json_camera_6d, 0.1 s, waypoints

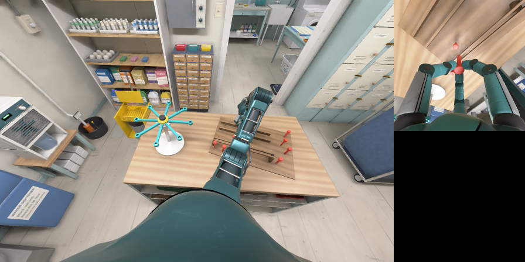R 249 -43 726, 1 61 79, -6 79 -61, 15, tips 0 -15 151, 13 7 152, -15 9 152. Base. Head 3 52. Camera 1561, 0 -62 -79
{"arm": {"position": [0.249, -0.043, 0.726], "rotation": [0.998, 0.040, -0.040, -0.056, 0.791, -0.610], "gripper": 0.015, "thumb": [0.000, -0.015, 0.151], "index": [0.013, 0.007, 0.152], "middle": [-0.015, 0.009, 0.152]}, "base": [0.000, 0.000, 0.000], "head": [0.059, 0.905]}

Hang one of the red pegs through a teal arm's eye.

{"arm": {"position": [0.129, -0.081, 0.693], "rotation": [0.949, -0.263, 0.173, 0.315, 0.772, -0.552], "gripper": 0.016, "thumb": [0.000, 0.010, 0.136], "index": [-0.019, -0.011, 0.127], "middle": [0.016, -0.009, 0.128]}, "base": [0.000, 0.000, 0.000], "head": [0.044, 0.904]}
